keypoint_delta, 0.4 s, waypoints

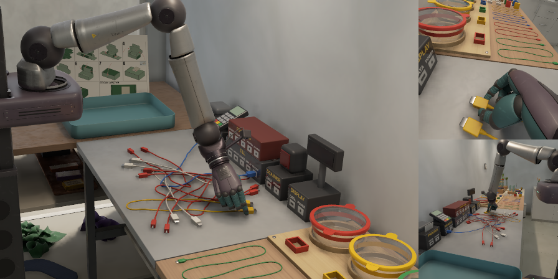R 128 784 1516, 42 91 5, 11 0 -99, 7, tips 16 30 124, 16 61 125, 6 44 70, -10 40 62, -21 39 56. Base. Camera 799, 1 36 93, 100 -4 0

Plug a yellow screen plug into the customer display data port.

R500501500501500493499500508t501510497i501489497m500500496r500500496l500501497 B500500500
